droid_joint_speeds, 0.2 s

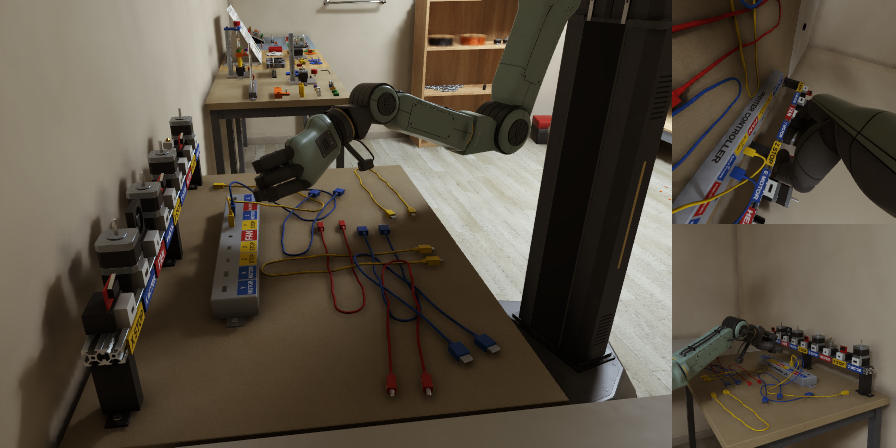R joints -7 13 99 9 -42 -84, 769 74 105, 82 -41 -41, 44 90 -1, 7, tips 22 38 129, 24 75 130, 8 52 89, -13 49 80. Torso joints 599. Base. Camera 979 885 434, -37 -82 -43, -91 41 -1

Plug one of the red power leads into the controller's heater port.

[-0.29, 0.07, -0.03, -0.60, -0.11, 1.18, 0.94, 0.000, 0.000, 0.000, 0.000, 0.000, 0.000, 0.000, 0.000, 0.000, 0.000, 0.000, 0.000, 0.000, 0.000, 0.000, 0.00]
